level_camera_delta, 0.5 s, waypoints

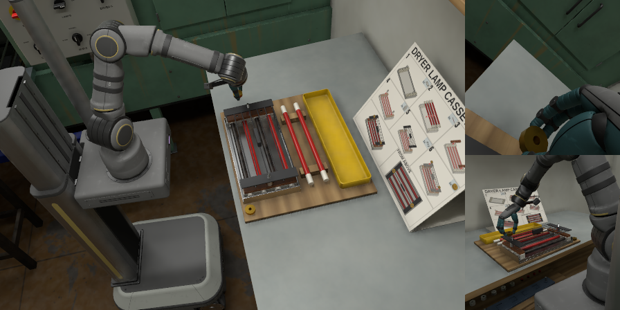R -102 877 948, 1 100 -1, 4 1 100, 22, tips 12 22 104, 20 57 105, 5 57 105. Base. Camera 1009, -11 78 62, 99 13 0

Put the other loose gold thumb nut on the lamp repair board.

R451534527501586501485t502516496i499492498m500492498 B500500500
